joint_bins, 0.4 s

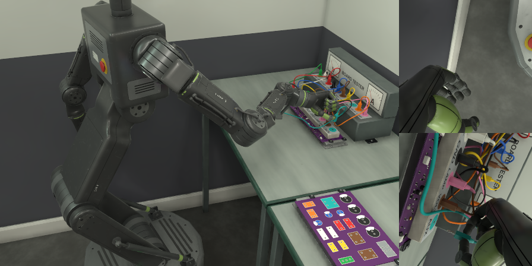R joints 43 30 -52 76 -22 -62 5, 658 -338 897, 36 -86 -36, 92 39 -1, 2, tips 18 34 106, 19 56 108, 6 45 63, -10 43 56, -22 42 51. L joints -33 11 -1 43 10 -29 37, -161 304 439, -69 -32 -65, -40 -58 71, 36, tips 15 -21 124, 21 -72 126, 4 -73 125, -12 -73 122, -27 -75 109. Torso joints 447. Base. Camera -390 -1177 1668, 41 72 -55, 87 -50 -1

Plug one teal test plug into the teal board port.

126 127 126 125 120 131 132 0 128 132 126 129 124 126 128 128 128 128 128 128 128 128 128 128 128 128 128 128 128 128 97 128 128 128 128 128 128 128 128 128 128 128 128 128 128 128 128 128 128 128
